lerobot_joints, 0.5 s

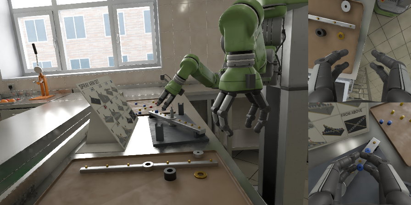R joints -46 0 60 58 103 123 -78, 536 79 97, 57 -21 -79, -34 -94 0, 0, tips 18 -6 146, 18 7 146, -18 16 146, -18 -15 147. L joints 57 13 82 23 106 164 58, 345 611 149, 0 0 -100, -98 -18 0, 55, tips 19 36 146, 18 -35 146, -18 -36 146, -18 35 146. Torso joints 668. Base. Camera 533 1102 327, 4 -98 -20, -100 -3 -7
{"right_j1.pos": -46.4, "right_j2.pos": 0.4, "right_j3.pos": 60.1, "right_j4.pos": 57.9, "right_j5.pos": 103.0, "right_j6.pos": 123.2, "right_j7.pos": -78.1, "right_grip.pos": 0, "right_thumb_x.pos": 18.4, "right_thumb_y.pos": -5.6, "right_thumb_z.pos": 146.3, "right_index_x.pos": 18.4, "right_index_y.pos": 7.3, "right_index_z.pos": 145.9, "right_middle_x.pos": -18.4, "right_middle_y.pos": 16.4, "right_middle_z.pos": 146.1, "right_ring_x.pos": -18.4, "right_ring_y.pos": -15.0, "right_ring_z.pos": 146.5, "left_j1.pos": 57.4, "left_j2.pos": 12.8, "left_j3.pos": 81.9, "left_j4.pos": 23.4, "left_j5.pos": 105.5, "left_j6.pos": 164.2, "left_j7.pos": 58.4, "left_grip.pos": 43, "left_thumb_x.pos": 18.5, "left_thumb_y.pos": 35.6, "left_thumb_z.pos": 146.1, "left_index_x.pos": 18.4, "left_index_y.pos": -35.2, "left_index_z.pos": 146.1, "left_middle_x.pos": -18.4, "left_middle_y.pos": -35.9, "left_middle_z.pos": 146.1, "left_ring_x.pos": -18.4, "left_ring_y.pos": 35.5, "left_ring_z.pos": 146.4, "t1.pos": 667.8, "forward.pos": 0.0, "left.pos": 0.0, "turn_left.pos": 0.0}

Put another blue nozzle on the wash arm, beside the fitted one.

{"right_j1.pos": -44.1, "right_j2.pos": 2.6, "right_j3.pos": 56.9, "right_j4.pos": 57.2, "right_j5.pos": 106.2, "right_j6.pos": 119.2, "right_j7.pos": -76.5, "right_grip.pos": 0, "right_thumb_x.pos": 18.4, "right_thumb_y.pos": -2.9, "right_thumb_z.pos": 145.2, "right_index_x.pos": 18.4, "right_index_y.pos": 3.6, "right_index_z.pos": 144.3, "right_middle_x.pos": -18.4, "right_middle_y.pos": 12.0, "right_middle_z.pos": 144.5, "right_ring_x.pos": -18.4, "right_ring_y.pos": -10.2, "right_ring_z.pos": 144.8, "left_j1.pos": 57.4, "left_j2.pos": 12.8, "left_j3.pos": 82.0, "left_j4.pos": 23.4, "left_j5.pos": 105.6, "left_j6.pos": 164.2, "left_j7.pos": 58.4, "left_grip.pos": 43, "left_thumb_x.pos": 18.5, "left_thumb_y.pos": 35.0, "left_thumb_z.pos": 146.0, "left_index_x.pos": 18.4, "left_index_y.pos": -35.4, "left_index_z.pos": 146.1, "left_middle_x.pos": -18.4, "left_middle_y.pos": -36.2, "left_middle_z.pos": 146.1, "left_ring_x.pos": -18.4, "left_ring_y.pos": 35.7, "left_ring_z.pos": 146.4, "t1.pos": 667.8, "forward.pos": 0.0, "left.pos": 0.2, "turn_left.pos": 0.0}
